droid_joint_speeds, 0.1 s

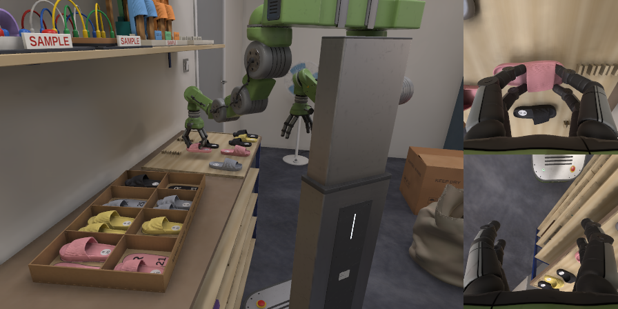R joints -9 -53 88 83 105 165 23, 356 -156 163, 0 0 -100, 0 100 0, 126, tips 18 -74 147, 18 74 147, -18 74 147, -18 -74 147. L joints 7 34 21 43 138 122 3, 639 268 70, 0 0 -100, 61 79 0, 44, tips 19 30 146, 18 -31 147, -18 -30 147, -18 30 147. Torso joints 763. Base. Camera -761 706 575, 85 -39 -36, -41 -91 1

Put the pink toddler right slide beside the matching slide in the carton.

[0.00, 0.00, 0.00, 0.00, 0.00, 0.00, 0.00, 0.00, 0.000, 0.000, 0.000, 0.000, 0.000, 0.000, 0.000, 0.000, 0.000, 0.000, 0.000, 0.000, 0.03, -0.18, 0.40, 0.10, -0.33, 0.52, -0.36, 0.77, 0.000, 0.000, 0.000, 0.000, 0.000, 0.000, 0.000, 0.000, 0.000, 0.000, 0.000, 0.000, 0.000, 0.000, 0.000, 0.00]
